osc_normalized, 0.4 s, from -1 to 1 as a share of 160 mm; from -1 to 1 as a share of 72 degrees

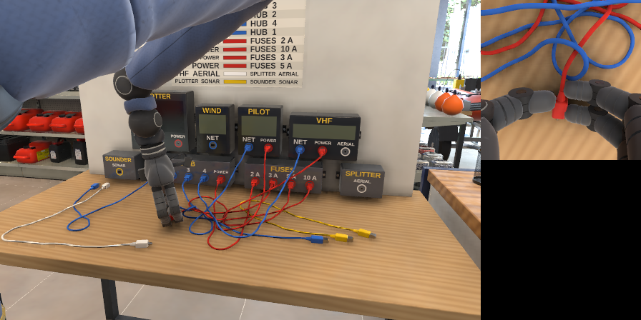R 655 -146 11, 8 -19 -98, -89 -45 2, 7, tips 0 -17 158, 15 11 159, -15 15 160. Base. Camera -103 -538 413, 93 26 -28, 27 -96 0

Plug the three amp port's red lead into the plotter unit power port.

[0.007, 0.009, 0.234, 0.020, 0.012, -0.074, 1.00, 0.000, 0.000, 0.000, 0.000, 0.000, 0.000, 0.000, 0.000, 0.000, 0.000, 0.000, 0.000]
